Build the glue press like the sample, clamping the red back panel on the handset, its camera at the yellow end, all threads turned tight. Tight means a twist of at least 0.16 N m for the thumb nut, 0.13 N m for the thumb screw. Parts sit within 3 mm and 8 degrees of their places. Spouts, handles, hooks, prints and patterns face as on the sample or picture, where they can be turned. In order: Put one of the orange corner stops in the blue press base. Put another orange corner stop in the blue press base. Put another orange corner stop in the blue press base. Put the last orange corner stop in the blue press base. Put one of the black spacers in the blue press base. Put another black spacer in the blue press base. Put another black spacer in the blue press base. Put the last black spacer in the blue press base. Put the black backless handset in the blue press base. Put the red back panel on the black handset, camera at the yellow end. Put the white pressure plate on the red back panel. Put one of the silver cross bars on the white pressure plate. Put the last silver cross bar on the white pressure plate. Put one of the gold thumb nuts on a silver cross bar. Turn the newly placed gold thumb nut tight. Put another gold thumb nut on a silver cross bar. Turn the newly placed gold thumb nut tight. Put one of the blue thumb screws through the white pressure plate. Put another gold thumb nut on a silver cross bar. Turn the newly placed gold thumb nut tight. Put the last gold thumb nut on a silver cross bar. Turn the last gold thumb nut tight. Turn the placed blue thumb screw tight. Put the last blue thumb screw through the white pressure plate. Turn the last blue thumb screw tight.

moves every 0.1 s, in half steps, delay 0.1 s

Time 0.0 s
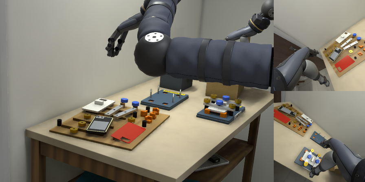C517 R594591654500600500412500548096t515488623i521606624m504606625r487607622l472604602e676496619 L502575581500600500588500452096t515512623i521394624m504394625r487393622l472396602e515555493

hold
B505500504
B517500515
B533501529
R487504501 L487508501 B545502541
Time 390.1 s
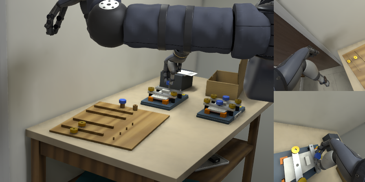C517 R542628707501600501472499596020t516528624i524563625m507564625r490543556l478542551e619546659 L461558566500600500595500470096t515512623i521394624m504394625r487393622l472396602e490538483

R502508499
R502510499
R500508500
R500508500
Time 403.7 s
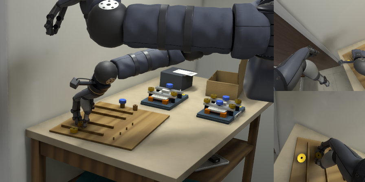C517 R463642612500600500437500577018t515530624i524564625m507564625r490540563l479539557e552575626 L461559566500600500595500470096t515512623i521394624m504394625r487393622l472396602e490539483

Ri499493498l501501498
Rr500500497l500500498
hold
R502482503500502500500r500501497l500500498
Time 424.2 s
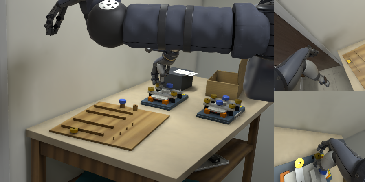C517 R531633713500600500468500595033t515523624i524570626m507571625r490540566l479539559e608554659 L461558567500600500595500470096t515512623i521394624m504394625r487393622l472396602e491538483

Rt500504500i499494500m500495500
Rt500504500i500494500m500495500
Rt500504500i500494500m500495500
Rt500504500i500494500m500495500
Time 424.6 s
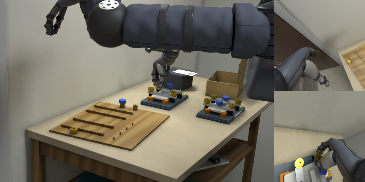C517 R531633713500600500468500595021t515527624i524563626m507565625r490540566l479539559e608554659 L460558567500600500595500470096t515512623i521394624m504394625r487393622l472396602e490538483

Rt500499500i500498500m500494500
Rt500509498i499495498m500496498r500500499
Rt502519494i498491496m499492496r500500497l500500498
Rt503528489i498486494m499488493
Rt503529489m499487494r500500497l501500497
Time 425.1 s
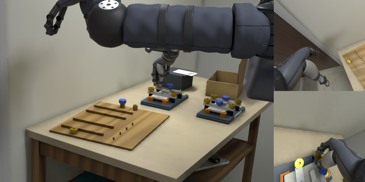C517 R531633713500600500468501595016t515530624i524560625m506562625r490540564l478539558e608554659 L460559567500600500595500470096t515512623i521394624m504394625r487393622l472396602e490539483

Ri497485495m499486494r500500497
Rl501501498
Rr500500497l500500498
R502500499l500500498
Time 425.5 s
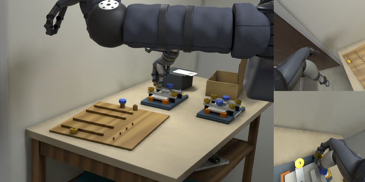C517 R531633713500600500468500595016t515530624i523559626m505562625r490540560l479540554e608554659 L460559566500600500595500470096t515512623i521394624m504394625r487393622l472396602e491538483

Ri498485494r500501497l500500498
R502500499500508500500
R502500499500524500500t502528489r500501498l500501498
R502500499500534500500
R502500499500538500500m500486493r500501498
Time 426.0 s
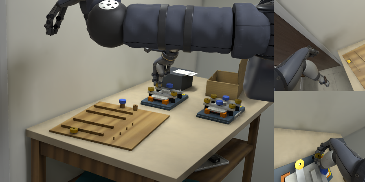C517 R531633713500600500478500598015t515530624i524559625m505562625r490541558l478541552e606555659 L460559567500600500595500470096t515512623i521394624m504394625r487393622l472396602e491538483

R502500499500540500500
R502500499500540500500
R502500499500538500500
R501500497499538498500
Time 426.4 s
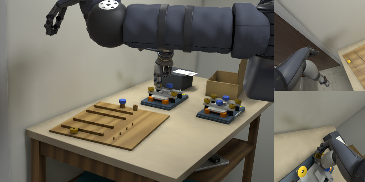C517 R531633713499600500507500600015t515530624i525559625m506562625r490542556l478541551e600558658 L460559567500600500595500470096t515512623i521394624m504394625r487393622l472396602e490538483

R501500497499540498500
R501500497500540500500e460508493
R501500497500538500500
R501498497500538500500
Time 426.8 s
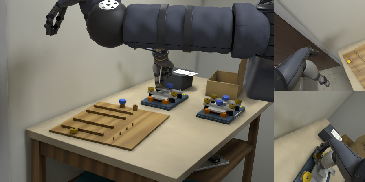C517 R531633713500600500536500593015t515530624i525559625m506563625r490542556l478541551e591560656 L460559567500600500595500470096t515512623i521394624m504394625r487393622l472396602e490539483

R501498497500530500500
hold
hold
R501500497500516500500t504529489m499485493r499501499l500501499
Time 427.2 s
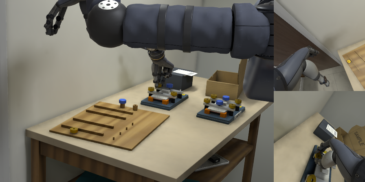C517 R531633713500600500551500586015t514530624i525559625m506563625r490542556l478541551e587562654 L460559567500600500595500470096t515512623i521394624m504394625r487393622l472396602e490539483

R501500497500534500500
R501498497499540498500
R499500496499536498500
R499500496500522500500t505529488i496485494m499484493
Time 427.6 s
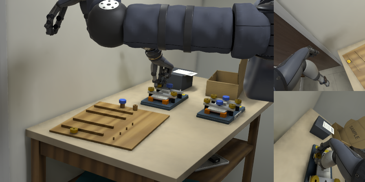C517 R531633713500600500569500572015t515531624i525559625m506563625r489543555l478542551e577563651 L460559567500600500595500470096t515512623i521394624m504394625r487393622l472396602e491539483

hold
hold
hold
hold
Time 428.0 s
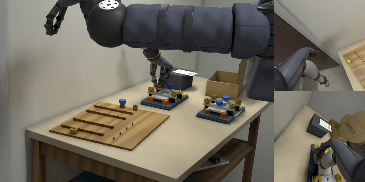C517 R531633714500600500574500568015t516531624i523560626m505562625r489543555l478542551e576563650 L461559567500600500595500470096t515512623i521394624m504394625r487393622l472396602e491539483

hold
hold
hold
hold
Rt502529488i497483493m500485493
R502498499500500500500
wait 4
Rt501517495i499491497m500491497
Rt500502500i500499500m500499500
Rt500499500i500501500m500501500
Rt500498500i499503500m500503500
R499500498t500497499i499503499m500504499
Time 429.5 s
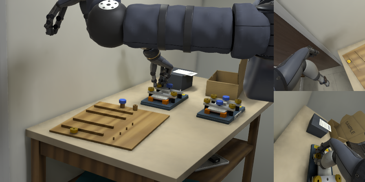C517 R532633713500600500574499567020t516528625i523562626m506564626r489543555l478542551e576563650 L460559567500600500595500470096t515512623i521394624m504394625r487393622l472396602e491539483

Rt500494499i500509499m500507499r500499502l500499501
Rt500491500i500513500m500508500r500499504l500498504
Rt500494500i501509500r500498507l501497504
Rl501499505
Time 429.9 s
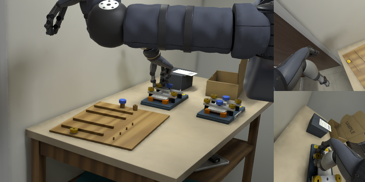C517 R532633713500600500574500567036t515521624i523573625m506572625r490542558l478540553e576563650 L461558567500600500595500470096t515512623i521394624m504394625r487393622l472396602e491539483

Ri501499500r500500503
Rt500501500i500499500r500500502l501500503
R502500499r500500502
R503500498498494501500r500500502l500500502
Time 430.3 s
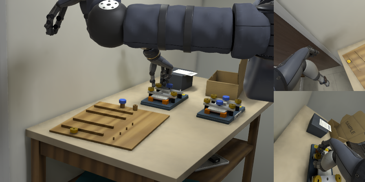C517 R531633713500600500574500568038t515520624i524573625m506573625r490541564l479539558e576563650 L460559567500600500595500470096t515512623i521394624m504394625r487393622l472396602e491539483

R502500499498478501500r500500502l500500502
R503500501500466500500
R503500501500464500500
R500498500500464500500
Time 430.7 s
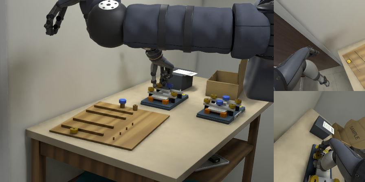C517 R532633713500600500558500582038t515521624i524573625m506573625r490541566l478539560e585563653 L461558567500600500595500470096t515512623i521394624m504394625r487393622l472396602e491539483

R499500498500462500500
R500500500500462500500
R500500500501462502500
R502500499501462502500
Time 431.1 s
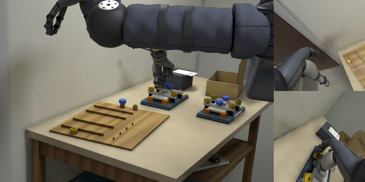C517 R532633713500600500532500595038t515521624i524573625m506573625r490541566l478539560e594561656 L460559566500600500595500470096t515512623i521394624m504394625r487393622l472396602e490539483

R502498499500462500500
R500498500500464500500
R500500500498464501500
R503500501504470499500
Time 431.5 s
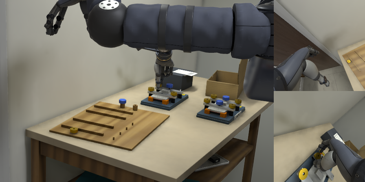C517 R532633713500600500505500600038t515521624i524573625m506573625r490541566l478539560e601558658 L460559566500600500595500470096t515512623i521394624m504394625r487393622l472396602e491539483

R507494500516484499500
R509492499524496501500
R511492498527500501500
R507494503523500502500
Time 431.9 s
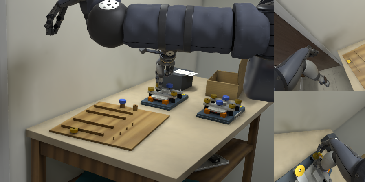C517 R534632714500599516498484599038t515521624i524573625m506573625r490541566l478539560e606557658 L461558566500600500595500470096t515512623i521394624m504394625r487393622l472396602e491539483

R499498513
R488500515503502501500e483502499
R477500508 L500500500
R472498511
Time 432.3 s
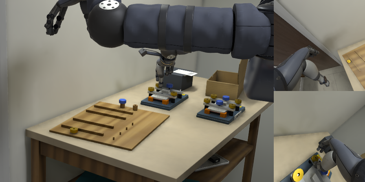C517 R532631716500598521498479598042t511517624i524573625m506573625r490541566l478539560e604558658 L461558566500600500595500470096t515512623i521394624m504394625r487393622l472396602e491539483

R473500525t504504501
R483500540t504507500
R497500550t503511500
R520500545t499510499
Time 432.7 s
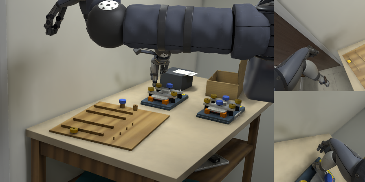C517 R528631723500598520498480598039t517520625i524573625m506573625r490541566l478539560e598560657 L460559566500600500595500470096t515512623i521394624m504394625r487393622l472396602e490539483

R547498522t499504500
R555498493t498499500
R530498461t499497500
R500500450t499497500
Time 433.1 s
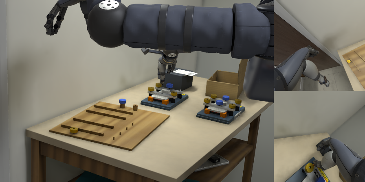C517 R536631722499598521498479598036t515522624i524573625m506573625r490541566l478539560e606557658 L461558567500600500595500470096t515512623i521394624m504394625r487393622l472396602e490539483

R483500459
R474502474
R468500488
R467500493496498501500t506499500
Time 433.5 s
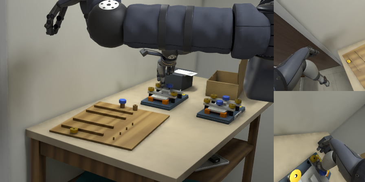C517 R532631716499598521498479598040t511518624i524573625m506573625r490541566l478539560e604558658 L461558567500600500595500470096t515512623i521394624m504394625r487393622l472396602e490539483

R477500494486500500500t506502500
R490504492478500500500t506504500
R510508493471500500500t501502500
R518506495474496500500t499501500
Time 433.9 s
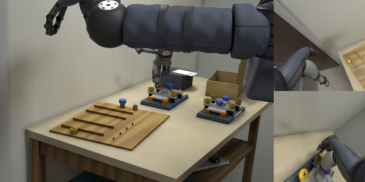C517 R530633714500600506497494600038t517520624i524573625m506573625r490541566l478539560e602558658 L460559566500600500595500470096t515512623i521394624m504394625r487393622l472396602e491539483

R512502497487484499500
R503500498497474499500
R499500498500472500500
R500500500500474500500e512486504
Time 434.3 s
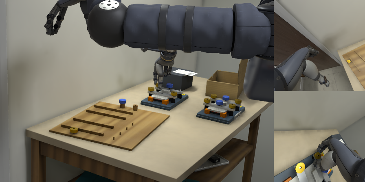C517 R532633713500600500482500598038t515520624i524573625m506573625r490541566l478539560e606556658 L461558566500600500595500470096t515512623i521394624m504394625r487393622l472396602e490539483

R500500500500478500500
R501498502500482500500
R502500499500488500500
R500500500500492500500
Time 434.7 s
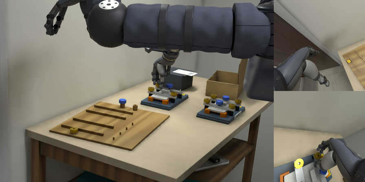C517 R532633713500600500469500595038t515520624i524573625m506573625r490541566l478539560e608554659 L461558566500600500595500470096t515512623i521394624m504394625r487393622l472396602e490538483

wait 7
R499500498
hold
hold
hold
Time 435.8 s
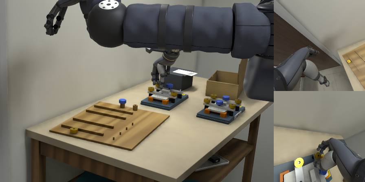C517 R532633713500600500467500594038t515520624i524573625m506573625r490541566l478539560e608554659 L461558566500600500595500470096t515512623i521394624m504394625r487393622l472396602e490538483

Rt500505500i500495500m500495500
hold
Ri500495500m500495500
Rt499504500i500495500m500495500
Rt499504500i500495500m500495500
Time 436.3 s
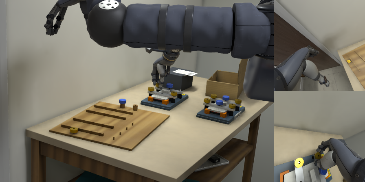C517 R532633713500600500467500594026t515526624i524567625m506567626r490541566l478539560e608554659 L461558566500600500595500470096t515512623i521394624m504394625r487393622l472396602e490538483

Rt500504500i500495500m500495500
Rt500504500i500495500m500495500
Rt500499500i500499500m500495500
Rt501505499i500497499m500497499
Rt502517495i499492497m500493496r500500498l501500498
Rt503527491i498487496m500489494r500500497
